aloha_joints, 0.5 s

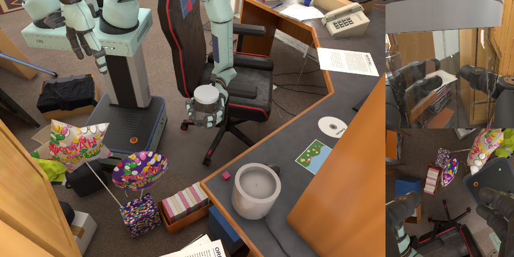R joints -73 64 -44 67 -1 90 135, 480 260 338, 0 0 -100, -60 -80 0, 94, tips 0 -59 177, 15 57 178, -15 57 178. L joints 60 55 -16 103 63 116 -123, 494 605 147, 98 -20 0, -20 -98 0, 29, tips 0 28 174, 15 -24 175, -15 -23 174. Torso joints 532. Camera 1096 691 780, -65 -12 -75, -18 98 -1
[1.048, 0.954, -0.286, 1.790, 1.107, 2.028, -2.138, 0.19, 0.000, 0.028, 0.174, 0.015, -0.024, 0.175, -0.015, -0.023, 0.174, -1.267, 1.116, -0.770, 1.167, -0.022, 1.568, 2.350, 0.62, 0.000, -0.059, 0.177, 0.015, 0.057, 0.178, -0.015, 0.057, 0.178, 0.532]

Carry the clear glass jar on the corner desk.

[0.974, 0.907, -0.248, 1.914, 0.897, 1.969, -2.200, 0.09, 0.000, 0.000, 0.163, 0.015, -0.008, 0.171, -0.015, -0.008, 0.171, -1.266, 1.117, -0.769, 1.168, -0.020, 1.565, 2.351, 0.62, 0.000, -0.059, 0.177, 0.015, 0.057, 0.178, -0.015, 0.057, 0.178, 0.533]
